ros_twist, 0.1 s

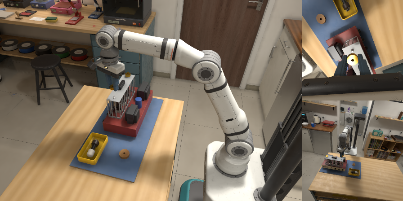R 624 -11 1102, 0 0 -100, 92 -40 0, 25. Base. Camera 315 731 1698, 14 -75 -65, -98 -21 2

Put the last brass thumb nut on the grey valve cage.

twist: {linear: {x: -0.004, y: -0.008, z: -0.123}, angular: {x: 0.00, y: 0.00, z: 0.00}}
gripper: {position: 0.014}
cmd_vel: {linear: {x: 0.000, y: 0.000}, angular: {z: 0.00}}
